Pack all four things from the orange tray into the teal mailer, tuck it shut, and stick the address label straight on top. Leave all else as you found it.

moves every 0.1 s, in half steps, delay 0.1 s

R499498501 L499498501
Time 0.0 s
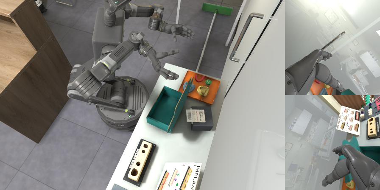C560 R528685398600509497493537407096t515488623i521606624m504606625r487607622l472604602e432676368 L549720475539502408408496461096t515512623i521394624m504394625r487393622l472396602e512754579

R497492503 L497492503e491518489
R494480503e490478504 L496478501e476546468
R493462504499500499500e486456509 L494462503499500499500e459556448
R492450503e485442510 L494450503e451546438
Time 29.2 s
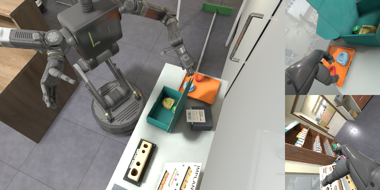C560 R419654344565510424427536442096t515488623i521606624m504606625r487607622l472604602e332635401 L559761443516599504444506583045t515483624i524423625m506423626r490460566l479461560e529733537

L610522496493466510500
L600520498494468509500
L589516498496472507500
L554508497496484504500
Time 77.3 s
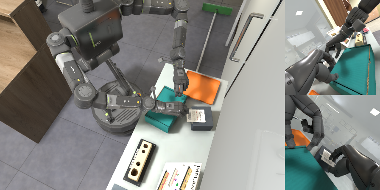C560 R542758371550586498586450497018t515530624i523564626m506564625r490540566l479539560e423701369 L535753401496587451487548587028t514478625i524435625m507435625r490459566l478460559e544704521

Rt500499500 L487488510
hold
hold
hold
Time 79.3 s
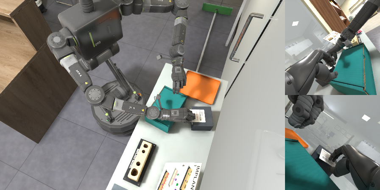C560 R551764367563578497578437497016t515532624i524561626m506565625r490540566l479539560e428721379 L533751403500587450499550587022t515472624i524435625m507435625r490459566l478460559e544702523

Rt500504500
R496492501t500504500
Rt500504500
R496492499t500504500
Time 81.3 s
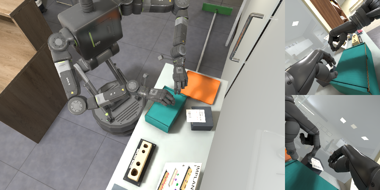C560 R522743382570562465556422474000t515544624i524553625m507553625r490540565l479539558e399741378 L537751401500587450499550587022t515472624i524435625m507435625r490459566l478460559e545699520

R451502524496518490500r500500497l500500498 L521496484
R479500513l500501498
Rr500501498
hold
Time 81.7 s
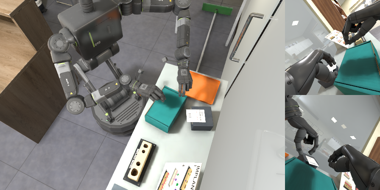C560 R514743385570557457549418470000t515544624i524553625m507553625r490540562l479539556e396746382 L541750398500587450499550587022t515472624i524435625m507435625r490459566l478460559e546697517

hold
hold
hold
L496496501
hold
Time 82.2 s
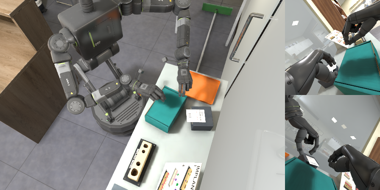C560 R514743386570557457549418470000t515544624i524553625m507553625r490541561l479540555e396746382 L541750398500587450499550587022t515472624i524435625m507435625r490459566l478460559e546697517

hold
hold
R522506483503490506500t500502499i499500499m499500499 L480498509
R551514463504476513500t500495500i500504500m500504500r499500502l500500502 L468498519
R570518446506468517500t500488500i500509500m500510500r500499504l500500503e529440456 L459500524
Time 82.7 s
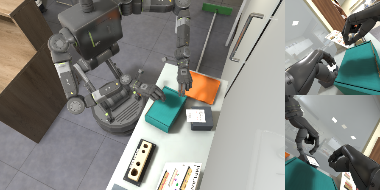C560 R515744385570558459551419471000t515544624i524553625m506553625r491541561l479540555e396745381 L540750399500586450499550586022t515472624i524435625m507435625r490459566l478460559e546698518

R572522447506464520500t500486500i500510500m500511500r500499505e535430456 L463498523
R570528449506462520500r500499503l500500502e544426461 L472498514500502500500
R566534450506462520500e551426468
R560542453507462518500l500499501e559426477
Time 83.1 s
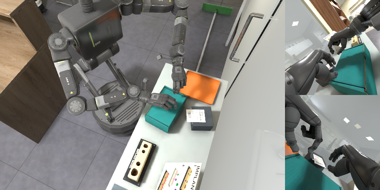C560 R530749376569568477566427482018t515531624i523563625m506564625r490540566l479540558e403733373 L533750403500587450500550587022t515472624i524435625m507435625r490459566l478460559e545702523

R555546456507466518500
R549542467506474514500
R545536480503484508500
R538532493
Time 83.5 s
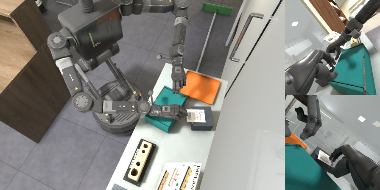C560 R541759368564577495577436495020t515529624i523564625m506565625r490540566l478539559e415720371 L533750403500587450500550587022t515472624i524435625m507435625r490459566l478460559e545702523

R534526497
R530516498
R525506500
hold
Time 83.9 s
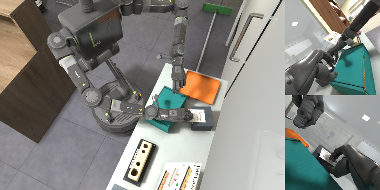C560 R549765367563578498578437497020t515529624i523564625m506565625r490540566l478539559e425722378 L533750403500587450500550587022t515472624i524435625m507435625r490459566l478460559e545702523

hold
hold
hold
hold
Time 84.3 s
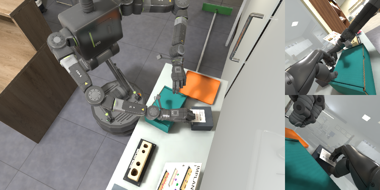C560 R550765367563578497578437497020t515529624i523564625m506565625r490540566l478539559e428721379 L533750403500587450500550587022t515472624i524435625m507435625r490459566l478460559e545702523

R500496500t500504500i500496500m500495500
R503494500
R503494500i500496500m500501500
R497494500t500503500i500496500
Rt500503500i500501500
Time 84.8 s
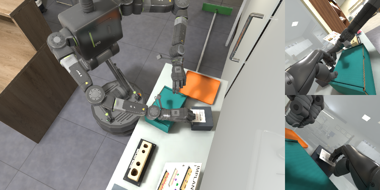C560 R551764367563578497578437497014t515533624i524560625m506564625r490540566l478539559e428721380 L533750403500587450500550587022t515472624i524435625m507435625r490459566l478460559e545702523

R494492500
R494492500t500503500
R494490500t500503500
R497490500t500503500i500501500
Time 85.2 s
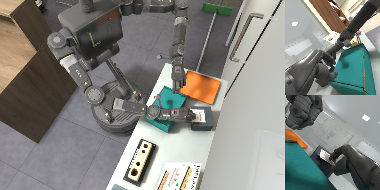C560 R551763367563578497578437497012t515536624i524561625m506566625r490540566l478539559e428720379 L533750403500587450500550587022t515472624i524435625m507435625r490459566l478460559e545702523

R500488500t500503500
R501486499t500503500
R500486500t500503500i500501500
R500490500t500503500
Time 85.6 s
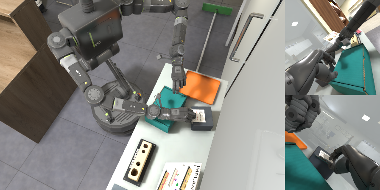C560 R551761367563578497578437497008t515540624i524562625m506566625r490540566l478539559e428719378 L533750403500587450500550587022t515472624i524435625m507435625r490459566l478460559e545702523

Rt500503500
Rt500502499i500498500m500497499r500501500
Rt499501500i500499500m500498500
Ri500496500m500496500
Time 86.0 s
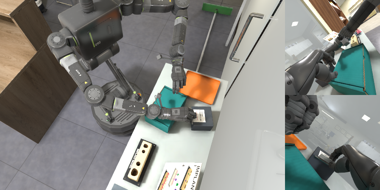C560 R551761367563578497578437497005t516543624i524562625m506564625r490540566l478539559e428718378 L533750403500587450500550587022t515472624i524435625m507435625r490459566l478460559e545702523

Ri500496501m500496501
Ri500496500m500495500
Ri500495500m500495500
Ri500494500m500495500
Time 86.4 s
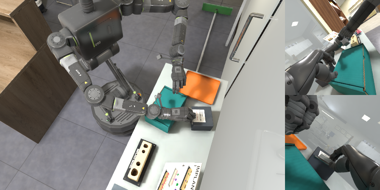C560 R551761367563578497578437497000t515543624i524558626m506559625r490540566l478539559e428718378 L533750403500587450500550587022t515472624i524435625m507435625r490459566l478460559e545702523

Rm500495500
Ri500500499m500494500
Ri500496499m500499500
Rt501507497i499495498m500499498r500500499
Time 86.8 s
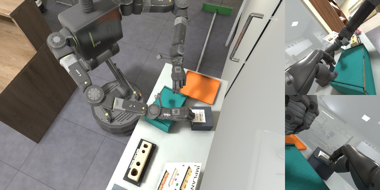C560 R551761367563578497578437497000t515541625i524555626m506554626r490540566l478539559e428718378 L533750403500587450500550587022t515472624i524435625m507435625r490459566l478460559e545702523

Rt501511496i498493498m500497497r500500497l501500498
Rt502513495i498493497m500495497
R499494501r500500497l501501497
R506476500m499496498r500500497
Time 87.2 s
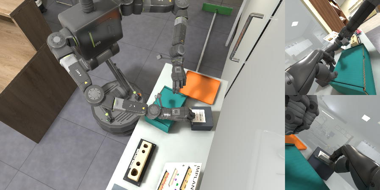C560 R552761367563578497578437497000t515543624i524554626m507554625r490540563l479539557e428718378 L533750403500587450500550587022t515472624i524435625m507435625r490459566l478460559e545702523

R511452500t501511496l500500498
R511432500i498492498r500500497l500500498
R503428503499502499500l500500498
R476434513499510496500
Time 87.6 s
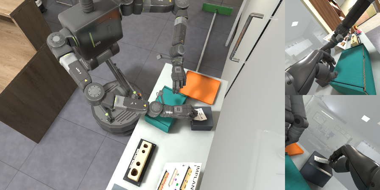C560 R554752367563578497578437497000t515545623i524552626m506554625r490540560l479540554e430712377 L533750403500587450500550587022t515472624i524435625m507435625r490459566l478460559e545702523

R448448527499518490500t501504499i499496499m500497499r500501497l500501498
R421470537496526484500
R410488543494530483500t501506498i499496498l500501498e414582485
R404498546494534483500t501508497r499501499e422586499
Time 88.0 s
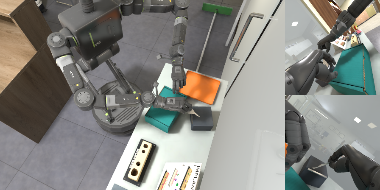C560 R544744372567573487572432488000t515544624i524552626m506554625r490541557l478541552e419713370 L533750403500587450500550587022t515472624i524435625m507435625r490459566l478460559e545702523

R407498546494534480500t501510496m500496498l500501499e434580510 L501498499
R406502547494534480500i499495498r500502499 L514498491
R408500545494532480500t501508497 L528496483
R414502542496530484500 L535496476
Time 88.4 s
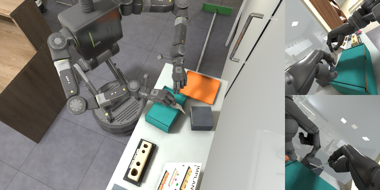C560 R526743380570564469559423476000t515545623i524552626m506554625r490543556l478542551e404729371 L534750402500587450500550587022t515472624i524435625m507435625r490459566l478460559e545701522

R427502535497526486500e471550527 L534498477
R456500522497516492500 L520496486
R482500510
hold
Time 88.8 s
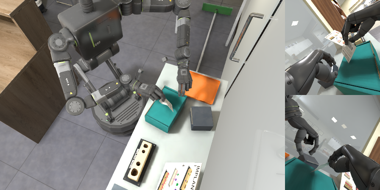C560 R514743385570557457549418470000t515545623i524552625m506554625r490543556l478542551e398739376 L540750398500587450500550587022t515472624i524435625m507435625r490459566l478460559e546697517

hold
hold
hold
Rt500507497m500497498
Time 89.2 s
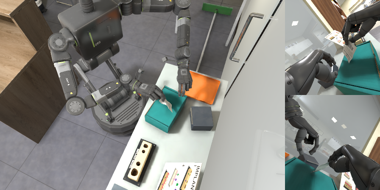C560 R514743386569558457549418470000t515545623i524552625m506554625r490543556l478542551e398739376 L540750398500587450500550587022t515472624i524435625m507435625r490459566l478460559e546697517

Rt500505498i499496498m500498499
Rt500504499i499497499m500499500
Rt500503499i499498499r499499501l501499501
Rt500502499r499499502l501499502
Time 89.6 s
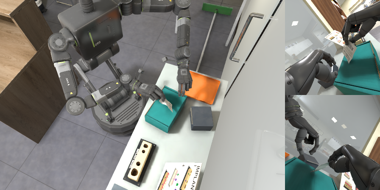C560 R514743386569558457549418470000t515544624i524552625m507554625r490543556l478542551e398739376 L540750398500587450500550587022t515472624i524435625m507435625r490459566l478460559e546697517

Rr500499502
Rr500500502l500499502
R497498500504506496500t500502500i500499500m499500500r500500502
R499500501514516489500l500500502
